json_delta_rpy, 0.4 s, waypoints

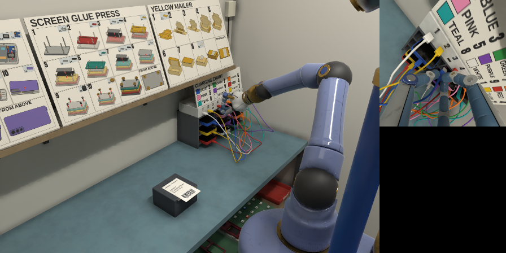R 615 -367 191, 81 -8 -58, 18 -91 38, 7, tips 0 -16 146, 5 3 141, -10 10 146. Base. Camera -129 725 759, 59 -67 -45, -75 -66 0

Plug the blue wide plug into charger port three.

{"arm": {"position": {"x": 13.6, "y": 0.3, "z": -2.1}, "rotation": {"roll": -0.4, "pitch": -0.2, "yaw": -0.2}, "grip": 0.00, "thumb": {"thumb_x": 0.0, "thumb_y": 3.7, "thumb_z": -0.9}, "index": {"index_x": 5.6, "index_y": 3.1, "index_z": 3.5}, "middle": {"middle_x": 0.0, "middle_y": -7.7, "middle_z": -1.5}}}
